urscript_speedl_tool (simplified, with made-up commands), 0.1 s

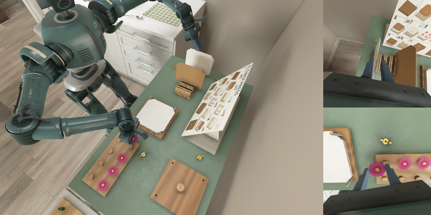R -147 759 292, 0 100 0, -32 0 -95, 45. L 208 630 794, 49 82 -29, -51 0 -86, 21. Base. Camera 1680, -1 85 52, 100 1 0

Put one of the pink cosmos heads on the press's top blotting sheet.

right: speedl(in_tool([0.094, -0.203, -0.024, 0.00, 0.00, 0.22]), a=5)
right: rq_move(159)
left: speedl(in_tool([0.000, 0.000, 0.000, 0.00, 0.00, 0.00]), a=5)
left: rq_move(207)
set_base([0.000, 0.000, 0.00])
